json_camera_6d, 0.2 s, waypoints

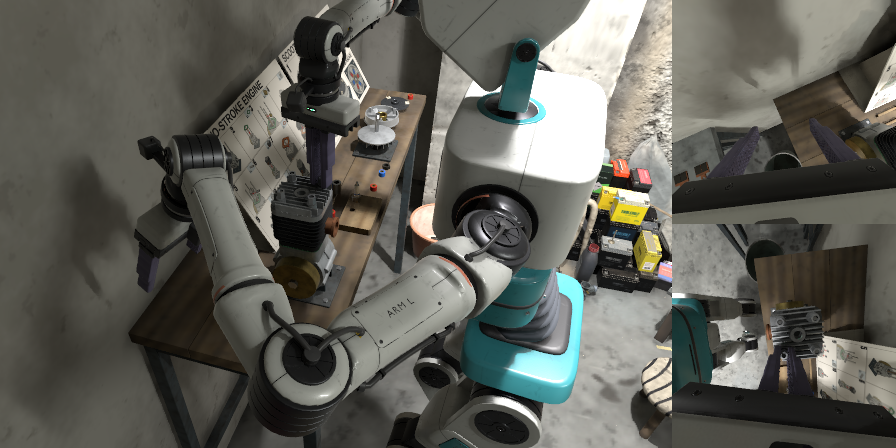R -27 -84 979, 0 76 65, -85 -34 40, 12. L -262 62 845, -35 54 76, 54 -54 64, 93. Base. Camera 824, 0 -76 -65
{"right": {"position": [-0.027, -0.084, 0.979], "rotation": [-0.523, 0.551, -0.650, -0.852, -0.340, 0.397], "gripper": 0.012}, "left": {"position": [-0.262, 0.062, 0.845], "rotation": [-0.762, -0.640, 0.101, 0.542, -0.544, 0.640], "gripper": 0.093}, "base": [0.000, 0.000, 0.000]}

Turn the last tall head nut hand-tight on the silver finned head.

{"right": {"position": [-0.024, -0.085, 0.980], "rotation": [-0.846, 0.344, -0.407, -0.533, -0.549, 0.643], "gripper": 0.000}, "left": {"position": [-0.262, 0.061, 0.845], "rotation": [-0.761, -0.641, 0.101, 0.543, -0.544, 0.640], "gripper": 0.093}, "base": [0.000, 0.000, 0.000]}
